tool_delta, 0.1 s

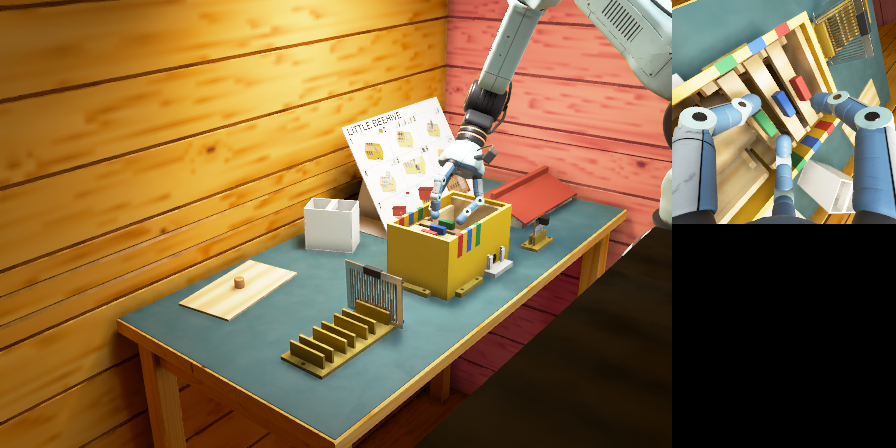R 205 526 1304, -38 77 -51, -92 -29 25, 53, tips 0 -34 148, 33 19 147, -28 15 147. Base. Camera 663, -1 39 92, 100 3 0

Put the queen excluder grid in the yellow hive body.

R530516504507498490496t500502499i495497500m500500499
